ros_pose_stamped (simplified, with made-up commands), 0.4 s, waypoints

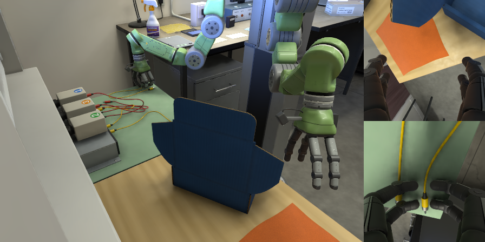R 343 -433 4, -2 10 -99, 21 -97 -10, 17, tips 18 -17 130, 18 17 130, -18 17 130, -18 -17 130. L 351 518 175, 22 26 -94, -48 -81 -34, 126, tips 18 74 147, 18 -74 147, -18 -74 147, -18 74 147. Base. Camera 838 743 619, -44 -71 -55, -84 54 -2
right_pose: {position: {x: 0.3426, y: -0.4331, z: 0.0043}, orientation: {x: -0.993, y: -0.108, z: 0.004, w: 0.052}}
right_gripper: {position: 0.0173}
right_thumb: {thumb_x: 0.0184, thumb_y: -0.0166, thumb_z: 0.1301}
right_index: {index_x: 0.0184, index_y: 0.0167, index_z: 0.1298}
right_middle: {middle_x: -0.0184, middle_y: 0.0167, middle_z: 0.1299}
right_ring: {ring_x: -0.0184, ring_y: -0.0167, ring_z: 0.1297}
left_pose: {position: {x: 0.3506, y: 0.5182, z: 0.1751}, orientation: {x: -0.948, y: 0.265, z: -0.071, w: 0.158}}
left_gripper: {position: 0.1261}
left_thumb: {thumb_x: 0.0184, thumb_y: 0.0740, thumb_z: 0.1466}
left_index: {index_x: 0.0184, index_y: -0.0741, index_z: 0.1465}
left_middle: {middle_x: -0.0184, middle_y: -0.0741, middle_z: 0.1465}
left_ring: {ring_x: -0.0184, ring_y: 0.0741, ring_z: 0.1465}
base: {forward: 0.0000, left: 0.0000, turn_left: 0.000}

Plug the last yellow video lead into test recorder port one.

right_pose: {position: {x: 0.3426, y: -0.4331, z: -0.0037}, orientation: {x: -0.993, y: -0.105, z: 0.007, w: 0.053}}
right_gripper: {position: 0.0185}
right_thumb: {thumb_x: 0.0184, thumb_y: -0.0172, thumb_z: 0.1310}
right_index: {index_x: 0.0184, index_y: 0.0173, index_z: 0.1307}
right_middle: {middle_x: -0.0184, middle_y: 0.0172, middle_z: 0.1308}
right_ring: {ring_x: -0.0184, ring_y: -0.0172, ring_z: 0.1306}
left_pose: {position: {x: 0.3512, y: 0.5184, z: 0.1747}, orientation: {x: -0.949, y: 0.265, z: -0.071, w: 0.158}}
base: {forward: 0.0005, left: 0.0000, turn_left: 0.001}
